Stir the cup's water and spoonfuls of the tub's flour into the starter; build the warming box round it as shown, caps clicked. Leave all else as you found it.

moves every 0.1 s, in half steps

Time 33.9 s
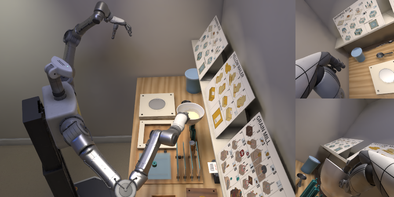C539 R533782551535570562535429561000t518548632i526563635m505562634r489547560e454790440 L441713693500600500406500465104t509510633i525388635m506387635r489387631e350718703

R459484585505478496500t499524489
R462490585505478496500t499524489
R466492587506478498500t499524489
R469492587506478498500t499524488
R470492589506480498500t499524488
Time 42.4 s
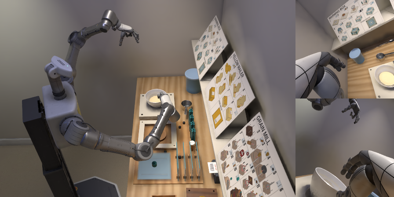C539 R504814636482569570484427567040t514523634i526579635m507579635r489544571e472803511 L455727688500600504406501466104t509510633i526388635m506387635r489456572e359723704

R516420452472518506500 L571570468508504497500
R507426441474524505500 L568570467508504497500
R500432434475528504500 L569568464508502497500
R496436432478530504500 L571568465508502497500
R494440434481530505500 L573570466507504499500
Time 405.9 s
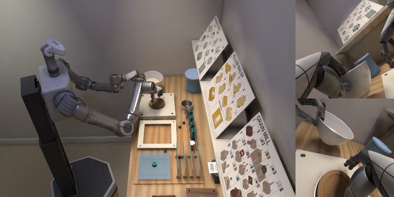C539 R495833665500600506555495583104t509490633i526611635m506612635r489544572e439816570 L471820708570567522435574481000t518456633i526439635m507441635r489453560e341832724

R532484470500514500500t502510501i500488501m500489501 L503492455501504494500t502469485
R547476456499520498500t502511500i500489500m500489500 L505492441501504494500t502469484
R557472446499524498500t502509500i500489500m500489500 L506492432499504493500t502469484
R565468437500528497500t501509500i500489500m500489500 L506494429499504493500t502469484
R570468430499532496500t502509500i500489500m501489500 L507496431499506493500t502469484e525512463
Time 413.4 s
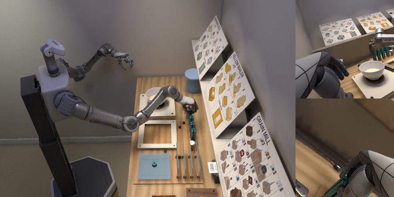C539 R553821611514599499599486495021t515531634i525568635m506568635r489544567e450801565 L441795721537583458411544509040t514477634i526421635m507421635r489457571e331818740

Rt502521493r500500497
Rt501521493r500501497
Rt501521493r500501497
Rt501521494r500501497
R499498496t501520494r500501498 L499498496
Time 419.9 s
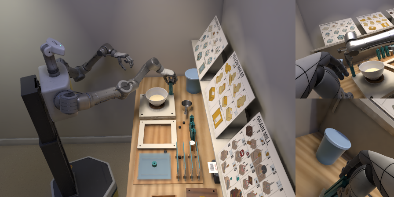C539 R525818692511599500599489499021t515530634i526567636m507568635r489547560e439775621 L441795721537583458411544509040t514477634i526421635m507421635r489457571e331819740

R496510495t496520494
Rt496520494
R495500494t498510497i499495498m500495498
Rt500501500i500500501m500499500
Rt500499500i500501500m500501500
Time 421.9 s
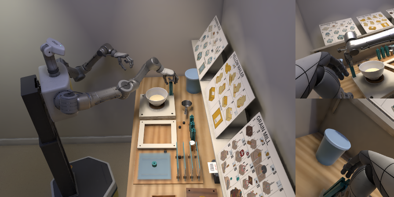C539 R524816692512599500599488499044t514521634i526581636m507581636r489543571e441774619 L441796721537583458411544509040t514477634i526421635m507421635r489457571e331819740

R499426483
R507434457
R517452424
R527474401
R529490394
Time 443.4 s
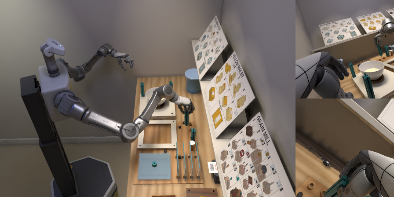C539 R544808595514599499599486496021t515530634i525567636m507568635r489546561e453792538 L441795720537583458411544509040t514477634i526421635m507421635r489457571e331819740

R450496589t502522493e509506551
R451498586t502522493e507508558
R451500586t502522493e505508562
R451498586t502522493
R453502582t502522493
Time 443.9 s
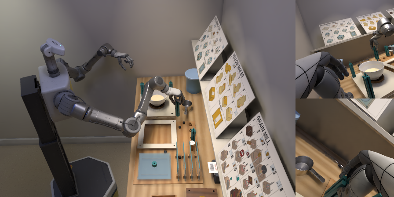C539 R531808620514599499599486497021t515530634i525567636m507568635r489546561e454794552 L441795721537583458411544509040t514477634i526421635m507421635r489457571e331819740

R460506572501498502500t502522493
R467510556t502522493
R479516532t502522493
R488518514500498500500t502522493
R495512504t502522493
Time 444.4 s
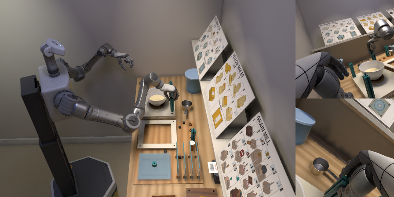C539 R522812636514599500599486498021t515530634i525567636m507568635r489546561e453797562 L441795721537583458411544509040t514477634i526421635m507421635r489457571e331819740

Rt502522493
Rt502522493
R498498497t502522493
Rt502522493
Rt502522493
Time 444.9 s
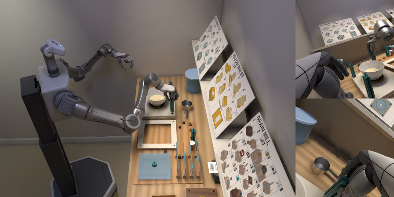C539 R522812636514599500599486498021t515530634i525567636m507568635r489546561e453797562 L441795721537583458411544509040t514477634i526421635m507421635r489457571e331819740

R499498496t502522493
R501498494t501522493
Rt501522493
Rt501522493
R498498497t501522493
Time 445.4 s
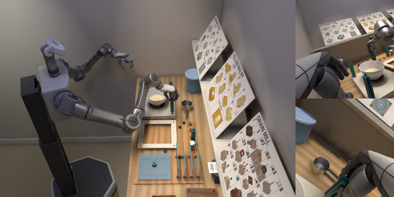C539 R523812636514599500599486498021t515530634i525567636m507568635r489546561e453797562 L441795721537583458411544509040t514477634i526421635m507421635r489457571e331819740

Rt501522493
R500502497501502502500t501522493
R500510497501504504500t501522493
R500514497501504504500t501522493
R500512497t501522493
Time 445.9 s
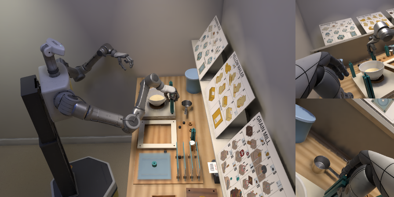C539 R523815636511599500599489496021t515530634i525567636m507568635r489546561e453798562 L441795721537583458411544509040t514477634i526421635m507421635r489457571e331819740

R500510497500502500500t501522493
R499512498t501522493
R499508498t501522493m500491497
R499502498t501522493
Rt501522493
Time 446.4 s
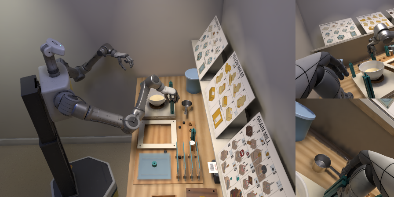C539 R523817636511599500599489495021t515530634i526567636m507568635r489546561e452799563 L441795721537583458411544509040t514477634i526421635m507421635r489457571e331819740

Rt501522493m499491496
Rt501522493
R498498497t501522493
Rt501522493
R498506497t501522493e502496499
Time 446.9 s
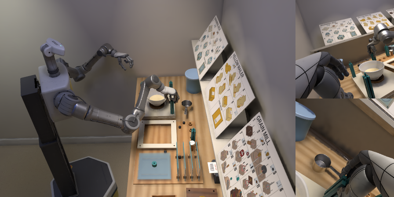C539 R523817636511599500599489495021t515530634i526567636m507568635r489546561e452799563 L441795721537583458411544509040t514477634i526421635m507421635r489457571e331819740

R499512498t501522493
R498510497t501523493
Rt501517495i499491497m500493497
Rt500506499i500497499m500498499
Rt500499500i500501500m500501500
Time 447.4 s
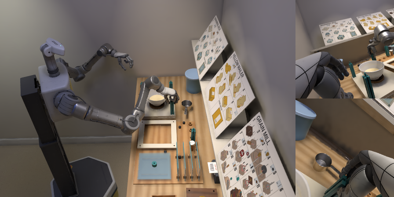C539 R523819636511599500599489495021t515530634i526567636m507568635r489546561e452799562 L441795721537583458411544509040t514477634i526421635m507421635r489457571e331819740

R500500497
Rt500499500i499501500
Rt500499500m500501500
Rt500497500i500503500m500503500
Rt499494500i500508500m500508500r500499503
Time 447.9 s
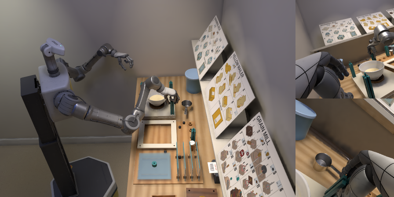C539 R523819636511599500599489495026t515527634i525569636m507570635r489546561e452799562 L441795721537583458411544509040t514477634i526421635m507421635r489457571e331819740

Rt499492500i500511500m500510500r500499506
Rr500499506
Rt500498500r500499506
Rr500499505
Rr500499504
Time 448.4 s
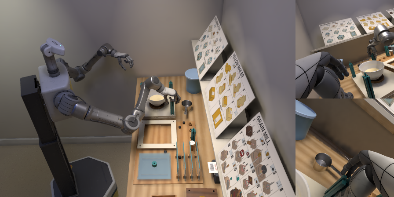C539 R523819636511599500599489495043t514521634i525580636m507580635r489544569e452799562 L441795721537583458411544509040t514477634i526421635m507421635r489457571e331819740

hold
hold
hold
R498480497
R498460497
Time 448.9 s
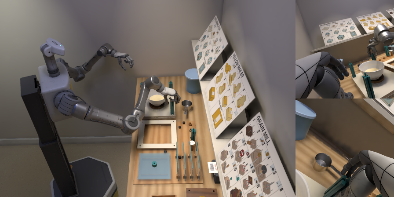C539 R523819636511599500599489495043t514521634i525580636m507580635r489544571e452799562 L441795721537583458411544509040t514477634i526421635m507421635r489457571e331819740

R499440496
R503428490
R514440459
R528462425e511480449
R535484405e504488431
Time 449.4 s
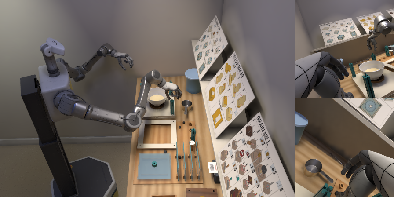C539 R526804628511599500599489495043t514521634i525580636m507580635r489544571e455793557 L441796721537583458411544509040t514477634i526421635m507421635r489457571e331819740

R538494399502498499500e498494428
R540500398e493496429
R538502399499500498500e491496433
R537502401e489494437
R537502401
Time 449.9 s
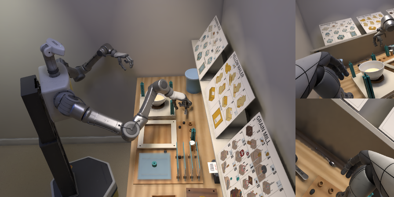C539 R537804601512599500599488496043t514521634i525580636m507580635r489544571e453791538 L441795721537583458411544509040t514477634i526421635m507421635r489457571e331819740

R537504401
R538504399500500497500
R537504401
R535508405
R529514419
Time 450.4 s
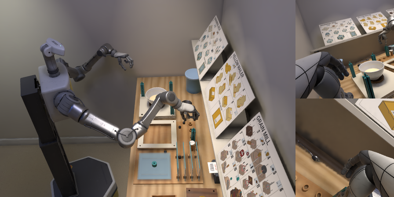C539 R547805576513599500599487496043t514521634i525580636m507580635r489544571e449789523 L441795720537583458411544509040t514477634i526421635m507421635r489457571e331819740

R522520437e490496475
R512524460e492500483
R507522479
R501514492499500498500
hold
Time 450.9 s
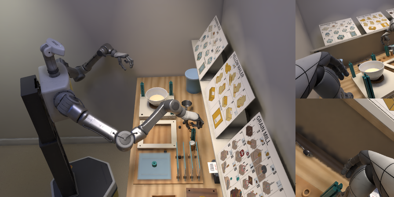C539 R552811564513599499599487496043t514521634i525580636m507580635r489544571e447789519 L441795720537583458411544509040t514477634i526421635m507421635r489457571e331819740

R496498501
hold
hold
hold
R498498501
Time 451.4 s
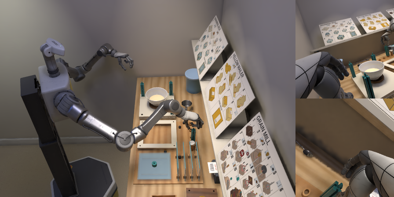C539 R551811564513599499599486496043t514521634i525580636m507580635r489544571e447789519 L441795720537583458411544509040t514477634i526421635m507421635r489457571e331819740

R498496504
R497496502
hold
hold
R497512500
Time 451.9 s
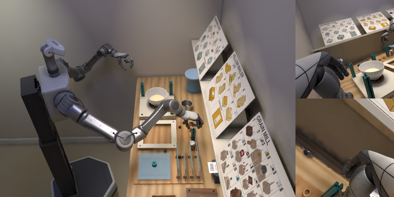C539 R551811564513599499599486496043t514521634i525580636m507580635r489544571e447789519 L441795720537583458411544509040t514477634i526421635m507421635r489457571e331819740

R497526500
R497534500
R499532498
R499526498
R497522500
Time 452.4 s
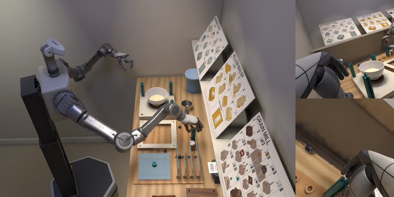C539 R552820564513599499599487496043t514521634i525580636m507580635r489544571e446793520 L441795720537583458411544509040t514477634i526421635m507421635r489457571e331819740

R497512500
R497502500
hold
Rt500503500i500496500m500498500
Rt501506500i500493500m500495500
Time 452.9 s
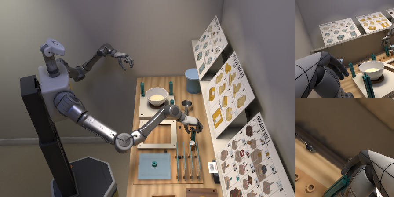C539 R551821564513599499599487496042t514521634i525580636m507580635r489544571e445794520 L441795720537583458411544509040t514477634i526421635m507421635r489457571e331819740

hold
Rt501505500i500493499m500495500
Rt501505500i500493499m500495500
Ri500494500m500495500
Rt501505500i500495500m500495500
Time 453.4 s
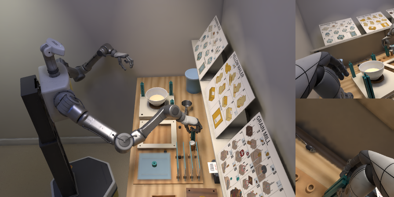C539 R551821564513599499599487496025t515529634i525569635m507572635r489544571e445794520 L441795720537583458411544509040t514477634i526421635m507421635r489457571e331819740

Rt500500499i500501500m500495500
Rm500495500
Rt501506499i500496499m500499499
Rt502515497i499491498m500496498r500500498
Rt502523494i499488497m499493496r500500497
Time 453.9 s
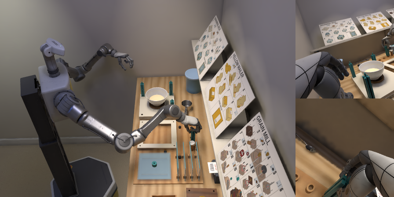C539 R551821564513599499599486496022t515530634i526568636m507569635r489544571e445794520 L441795720537583458411544509040t514477634i526421635m507421635r489457571e331819740

Rt502523493i498488496m499491496r500500497
Rt502522493m499491496r500500497
Rt501515496i498491497m500494498r500500497
Rt501515496r500500497
Rt501515496r500500497
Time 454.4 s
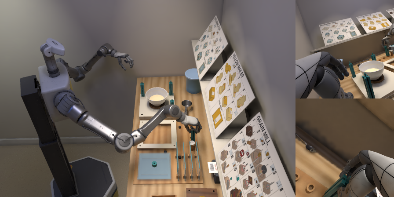C539 R551821564513599499599487496021t515531634i525568636m507568635r489544566e445794520 L441795720537583458411544509040t514477634i526421635m507421635r489457571e331819740

R497494500t501515496r500501497
R497480500t501515496r500501497
R497462500t501515496r500501497
R496450501502494499500t501515496
R491446505500486500500t501515496r500501498
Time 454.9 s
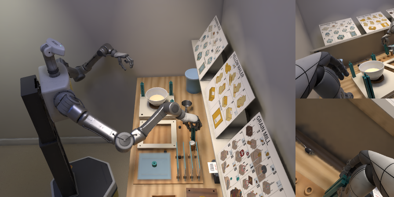C539 R551816564514599499599486497021t515531634i525568635m507568635r489545562e446792519 L441795720537583458411544509040t514477634i526421635m507421635r489457571e331819740

R480454513500476500500t501515496
R465464527500468500500t501516495i499490497r499502499
R448474541500464500500t501518495i499489497m499493497
R432482553500462500500t501520494i499488497m499492497e486494473
R421490561501462502500t501522493i498487496m499491496
